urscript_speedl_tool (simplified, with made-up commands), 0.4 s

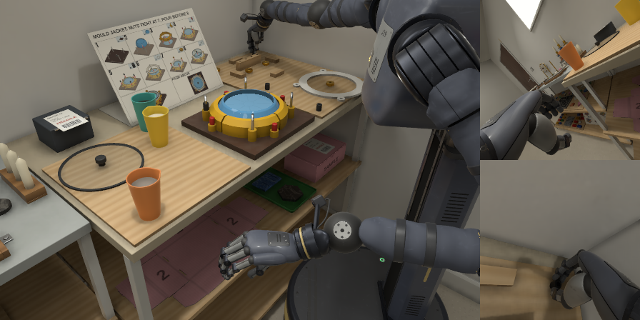R 58 562 1693, 0 100 0, -40 0 92, 13, tips 15 29 124, 24 55 126, 6 58 125, -10 40 66, -21 39 60. L -3 615 519, -50 87 1, 86 50 -2, 44, tips 15 -18 124, 21 -76 125, 4 -77 125, -12 -77 121, -27 -78 109. Base. Camera 1396, 0 56 83, 100 1 0

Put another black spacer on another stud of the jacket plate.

right: speedl(in_tool([0.000, 0.000, 0.000, 0.00, 0.00, 0.00]), a=5)
right: rq_move(255)
right: set_thumb([0.002, 0.016, -0.004])
right: set_index([-0.002, -0.001, -0.002])
right: set_middle([0.000, -0.009, -0.003])
right: set_ring([0.000, 0.000, -0.007])
right: set_little([-0.001, 0.000, -0.008])
left: speedl(in_tool([0.000, 0.000, 0.000, 0.00, 0.00, 0.00]), a=5)
left: rq_move(139)
left: set_thumb([0.000, 0.000, 0.000])
left: set_index([0.000, 0.000, 0.000])
left: set_middle([0.000, 0.000, 0.000])
left: set_ring([0.000, 0.000, 0.000])
left: set_little([0.000, 0.000, 0.000])
set_base([0.000, 0.000, 0.000])
